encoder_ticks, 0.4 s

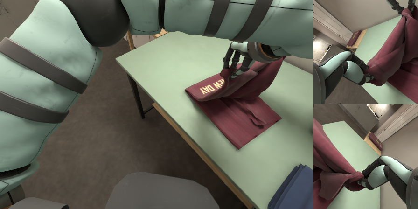R joints 85 81 -56 88 125 -76 11, 597 -313 223, 0 0 -100, 80 60 0, 2, tips 13 22 104, 18 36 103, 4 37 105. L joints 124 12 -76 80 119 -127 155, 470 -144 223, 1 0 -100, -95 -31 -1, 0, tips 13 -23 104, 17 -36 103, 4 -36 104. Torso joints 176. Base. Camera 180 9 477, 52 11 -85, 15 -99 -4
3018,2974,1410,3046,3469,1180,2176,2,13,22,104,18,36,103,4,37,105,3461,2186,1180,2963,3407,606,3810,0,13,-23,104,17,-36,103,4,-36,104,176,0,0,2048

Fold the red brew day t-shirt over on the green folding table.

3018,2974,1410,3046,3469,1180,2176,0,16,53,91,14,19,93,4,28,99,3461,2186,1181,2964,3407,606,3810,0,16,-54,91,14,-18,92,5,-28,99,176,0,0,2048
